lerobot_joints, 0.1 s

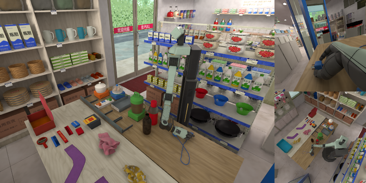R joints -80 32 50 73 -85 -40, -64 586 24, -76 -34 -56, -54 81 25, 26, tips 20 25 149, 19 88 151, 8 52 89, -13 48 80. Torso joints 576. Base. Camera 293 1626 1043, 10 -86 -49, -99 -11 -1
{"j1.pos": -79.8, "j2.pos": 32.4, "j3.pos": 50.0, "j4.pos": 73.3, "j5.pos": -85.0, "j6.pos": -40.3, "grip.pos": 23, "thumb_x.pos": 19.8, "thumb_y.pos": 24.8, "thumb_z.pos": 148.7, "index_x.pos": 19.4, "index_y.pos": 88.4, "index_z.pos": 150.5, "middle_x.pos": 7.8, "middle_y.pos": 51.9, "middle_z.pos": 89.3, "ring_x.pos": -13.2, "ring_y.pos": 48.4, "ring_z.pos": 79.7, "t1.pos": 576.4, "forward.pos": 0.0, "left.pos": 0.0, "turn_left.pos": 0.0}

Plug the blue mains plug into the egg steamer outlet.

{"j1.pos": -80.0, "j2.pos": 34.6, "j3.pos": 46.2, "j4.pos": 72.9, "j5.pos": -86.3, "j6.pos": -42.0, "grip.pos": 20, "thumb_x.pos": 19.8, "thumb_y.pos": 27.8, "thumb_z.pos": 148.7, "index_x.pos": 20.4, "index_y.pos": 82.4, "index_z.pos": 150.5, "middle_x.pos": 7.8, "middle_y.pos": 52.1, "middle_z.pos": 89.6, "ring_x.pos": -13.2, "ring_y.pos": 48.4, "ring_z.pos": 79.8, "t1.pos": 576.4, "forward.pos": 0.0, "left.pos": 0.0, "turn_left.pos": 0.0}
